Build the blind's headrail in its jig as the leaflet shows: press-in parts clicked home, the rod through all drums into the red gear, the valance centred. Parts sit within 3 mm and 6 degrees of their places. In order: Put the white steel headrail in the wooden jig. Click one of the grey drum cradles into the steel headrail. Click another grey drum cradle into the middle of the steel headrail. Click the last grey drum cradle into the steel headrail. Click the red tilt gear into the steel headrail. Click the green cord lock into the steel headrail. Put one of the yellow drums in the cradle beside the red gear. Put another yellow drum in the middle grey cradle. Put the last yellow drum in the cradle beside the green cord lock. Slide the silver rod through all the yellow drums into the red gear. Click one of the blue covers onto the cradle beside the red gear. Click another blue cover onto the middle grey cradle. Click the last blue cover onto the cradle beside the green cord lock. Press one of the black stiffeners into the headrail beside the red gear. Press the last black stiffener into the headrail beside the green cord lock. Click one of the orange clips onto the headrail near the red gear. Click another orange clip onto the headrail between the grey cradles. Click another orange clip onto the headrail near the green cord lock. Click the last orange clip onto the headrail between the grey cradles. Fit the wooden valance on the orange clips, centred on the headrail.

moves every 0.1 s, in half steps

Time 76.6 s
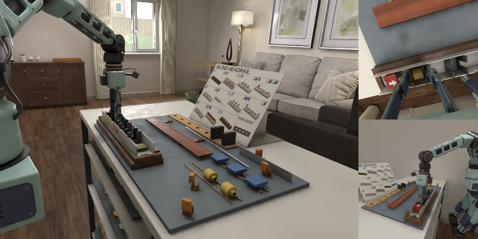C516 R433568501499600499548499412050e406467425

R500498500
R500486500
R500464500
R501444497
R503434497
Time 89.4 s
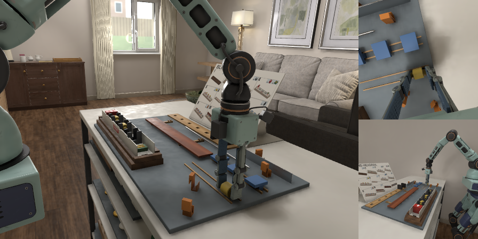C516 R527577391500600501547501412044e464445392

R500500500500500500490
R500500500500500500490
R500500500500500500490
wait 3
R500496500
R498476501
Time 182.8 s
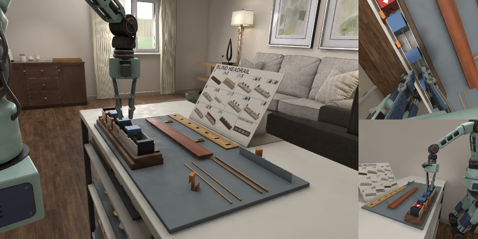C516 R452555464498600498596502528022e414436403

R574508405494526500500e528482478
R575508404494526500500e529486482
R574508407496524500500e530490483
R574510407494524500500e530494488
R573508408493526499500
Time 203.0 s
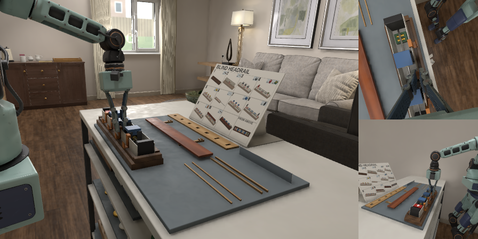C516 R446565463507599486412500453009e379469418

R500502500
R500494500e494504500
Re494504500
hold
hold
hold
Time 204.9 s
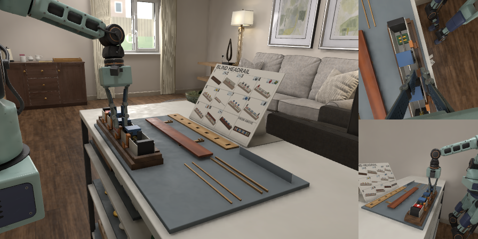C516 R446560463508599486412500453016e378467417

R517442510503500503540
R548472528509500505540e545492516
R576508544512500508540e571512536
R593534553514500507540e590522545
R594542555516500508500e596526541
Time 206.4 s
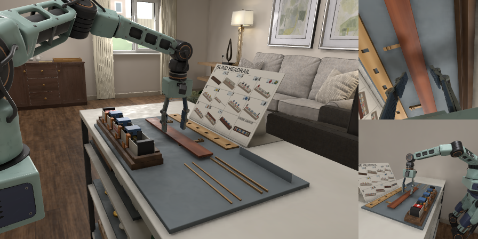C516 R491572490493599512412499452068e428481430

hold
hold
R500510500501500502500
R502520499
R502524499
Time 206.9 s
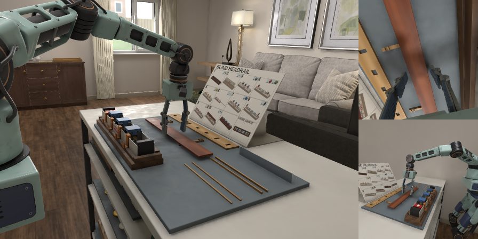C516 R491575490492599512412499452068e429482431

R500518500
R498510501
R500504500500500500460
R500502500500500500460
R500500500500500500460
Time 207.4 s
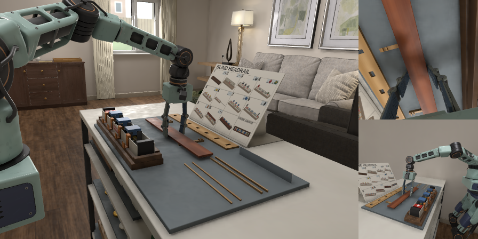C516 R491577490492599512412499452056e429483431

R500500500500500500460
R500500500500500500490
R500500500500500500490
R500500500500500500490
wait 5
Re509486494
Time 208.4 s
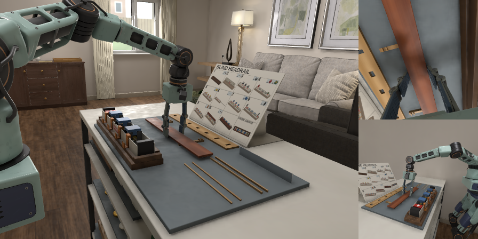C516 R491577490492599512412499452055e429483431

Re518476491
R500482500
R498456501502500499500
R493434499505500496500
R485424495505500491500
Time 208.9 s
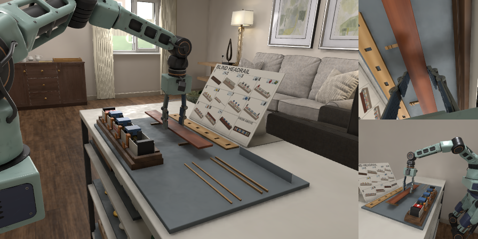C516 R490566489495599515412502452055e429474428

R468420491511500478500
R451424485518500465500e365412460
R431442479525500455500e335416440
R420466474528500447500
R427484474526500448500
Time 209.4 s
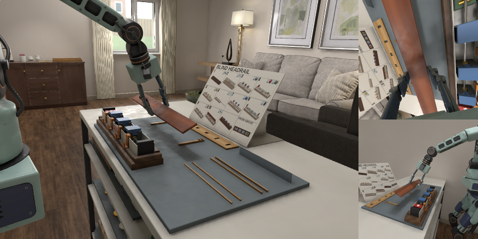C516 R473552484530588536421545458055e394452414

R437490478521500457500
R446494483519500462500
R454504478514502466500e508448451
R466504475511502474500e570436465
R472496485509502479500e563454479
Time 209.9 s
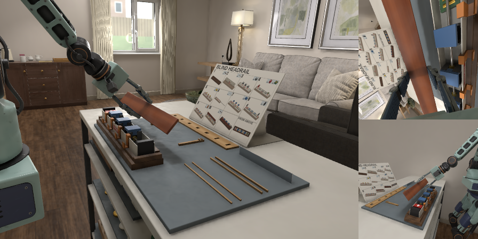C516 R460551479556567548440573468055e388439399

R471488499512498482500
R467494494511500480500
R468496491511500480500
R465496488514500475500
R439494484520500459500
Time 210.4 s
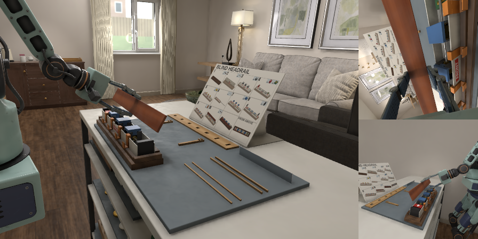C516 R451550476569547555457588478055e383440398

R417492476527502446500
R409492472532502440500
R420504474529502445500e378642502
R449532482519502466500e421626506
R477554492508502484500
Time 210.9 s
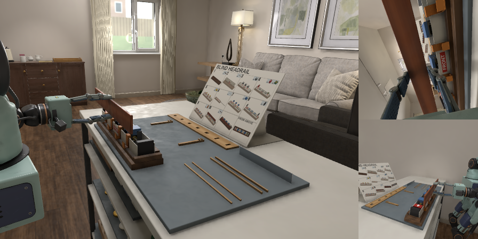C516 R432554470581502559498600500055e353471400

R497556497
R500544500
R500522500
hold
hold
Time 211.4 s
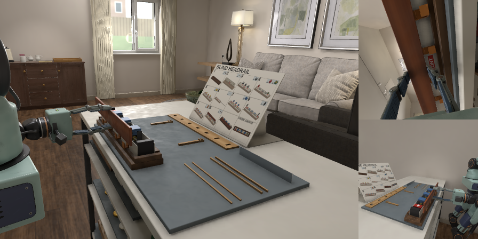C516 R432561470581501559499600500055e351481403

hold
hold
R504502500
R507506501
R510506503500502500500
R508506503498502501500
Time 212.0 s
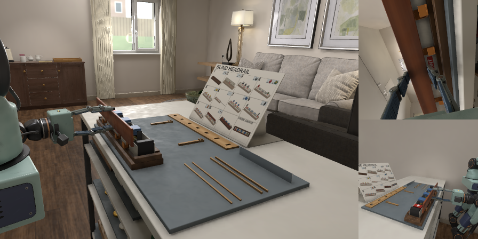C516 R433562470581501558499600500055e352482404

R508506503
R507506501
R504508500500502500500
R502512499
R502514499
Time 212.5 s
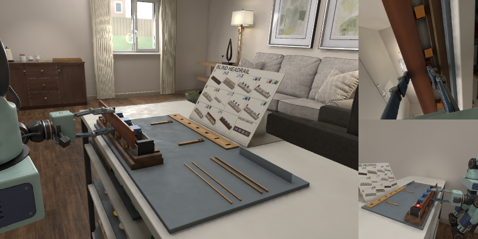C516 R434565470582502558498600499055e352484405

R502512499500502500510
R502506499500502500506
R503502501
hold
hold
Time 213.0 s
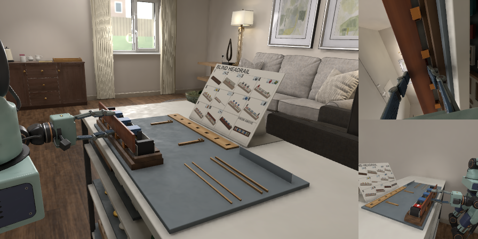C516 R435566470582502558498600499061e352485405

hold
R498498501499500503500
R500498500494500511500
R503496501488500522500
R505496502485500528500
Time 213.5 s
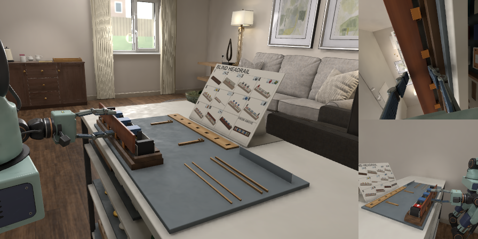C516 R435566471581512557490599494062e355477405

R507498501486500529500e536422492
R504500500487500527500
R504500500488502522500
R503504501493502514500
R500506500498500505500
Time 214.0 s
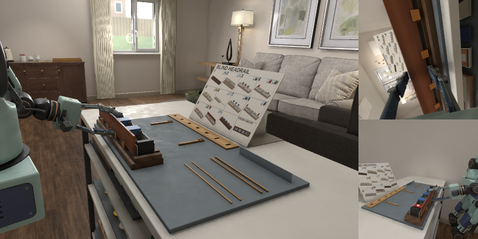C516 R436566471576535554468593484061e364461404

R497506499
R497506499
R497506499
R497506499
R490504496
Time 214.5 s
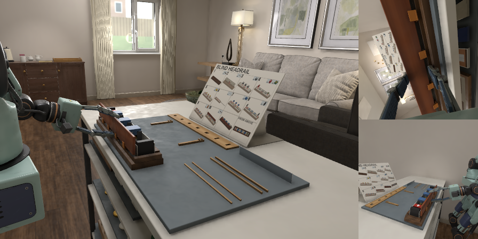C516 R436567471576535554469594484061e364462404

R481502490502500495500
R473500487508500484500
R468500485512500476500
R457500479512500476500
R447500472512500478500
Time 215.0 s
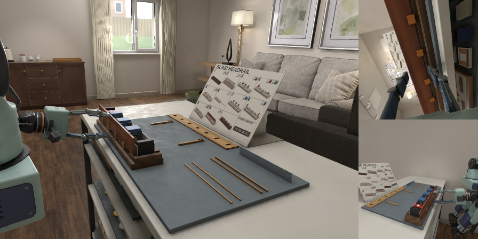C516 R428568467580520556482598490061e355472402

R440500468511500480500
R440500470508500484500e476534488
R448502474507500486500e488524498
R461502479506500489500e492524501
R478500489503500492500e496514502
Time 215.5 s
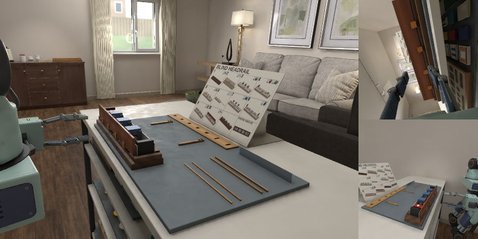C516 R414568459582504557496600498061e348481399

hold
hold
hold
hold
hold
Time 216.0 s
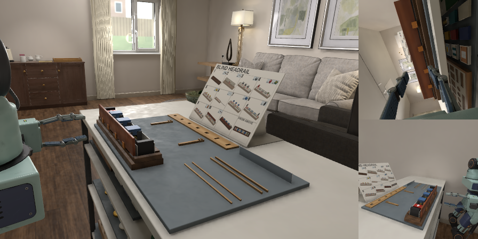C516 R412568459582502557498600499061e348481399

hold
hold
hold
hold
hold
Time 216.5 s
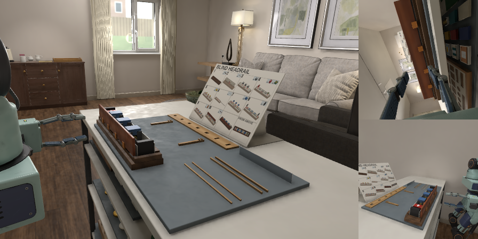C516 R413568459582502557498600499061e348481399

done
